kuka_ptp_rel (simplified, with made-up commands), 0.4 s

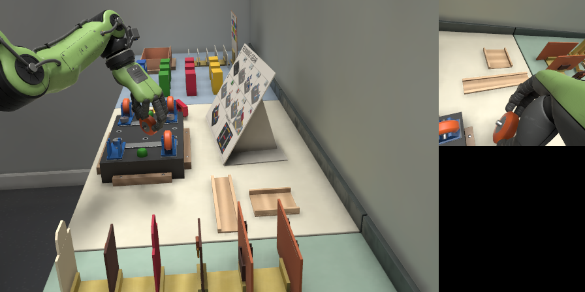R joints 14 27 88 -102 107, 475 -412 188, 22 14 -97, -34 -92 -21, 41, tips 15 18 124, 24 74 125, 6 74 125, -11 42 56. Torso joints 886. Base. Camera -476 -885 566, 88 28 -39, 29 -96 -3

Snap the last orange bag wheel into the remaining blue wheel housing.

PTP_REL {A1 -0.12, A2 0.05, A3 0.16, A4 -0.07, A5 0.03}
GRIP(26.5)
SET_base({forward 0.0, left 0.0, turn_left 1.39})
